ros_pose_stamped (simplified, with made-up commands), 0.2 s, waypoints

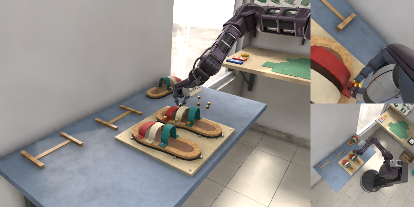R 533 -230 57, 2 -1 -100, 87 -50 2, 3, tips 13 28 104, 14 49 106, 6 37 58, -8 34 51, -18 34 47. Base. Camera 521 714 513, 10 -89 -44, -99 -12 2
pose: {position: {x: 0.5334, y: -0.2299, z: 0.0566}, orientation: {x: 0.865, y: 0.502, z: 0.003, w: 0.010}}
gripper: {position: 0.0026}
thumb: {thumb_x: 0.0125, thumb_y: 0.0275, thumb_z: 0.1041}
index: {index_x: 0.0138, index_y: 0.0486, index_z: 0.1055}
middle: {middle_x: 0.0056, middle_y: 0.0369, middle_z: 0.0576}
ring: {ring_x: -0.0080, ring_y: 0.0344, ring_z: 0.0514}
little: {little_x: -0.0181, little_y: 0.0338, little_z: 0.0465}
base: {forward: 0.0000, left: 0.0000, turn_left: 0.000}

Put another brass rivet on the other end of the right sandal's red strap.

pose: {position: {x: 0.5341, y: -0.2289, z: 0.0559}, orientation: {x: 0.865, y: 0.502, z: 0.003, w: 0.010}}
gripper: {position: 0.0000}
thumb: {thumb_x: 0.0143, thumb_y: 0.0325, thumb_z: 0.1031}
index: {index_x: 0.0144, index_y: 0.0444, index_z: 0.1043}
middle: {middle_x: 0.0055, middle_y: 0.0369, middle_z: 0.0574}
ring: {ring_x: -0.0080, ring_y: 0.0345, ring_z: 0.0514}
little: {little_x: -0.0180, little_y: 0.0338, little_z: 0.0465}
base: {forward: 0.0000, left: 0.0001, turn_left: 0.000}
